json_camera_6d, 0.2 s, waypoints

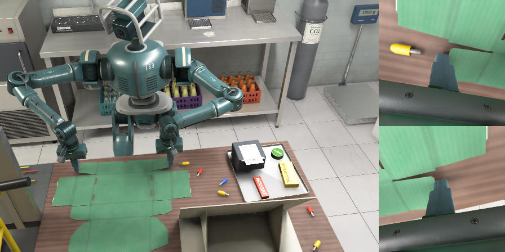R -482 180 1507, 0 78 63, -100 4 -6, 0. L -81 156 1534, 2 76 65, -100 7 -4, 0. Base. Camera 1132, 0 -77 -64
{"right": {"position": [-0.482, 0.180, 1.507], "rotation": [0.069, 0.631, -0.773, -0.998, 0.040, -0.056], "gripper": 0.000}, "left": {"position": [-0.081, 0.156, 1.534], "rotation": [0.075, 0.642, -0.763, -0.997, 0.068, -0.041], "gripper": 0.000}, "base": [0.000, 0.000, 0.000]}

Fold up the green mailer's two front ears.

{"right": {"position": [-0.472, 0.163, 1.504], "rotation": [0.067, 0.634, -0.770, -0.998, 0.052, -0.045], "gripper": 0.000}, "left": {"position": [-0.090, 0.142, 1.525], "rotation": [0.066, 0.642, -0.764, -0.998, 0.049, -0.045], "gripper": 0.001}, "base": [0.000, 0.000, 0.000]}
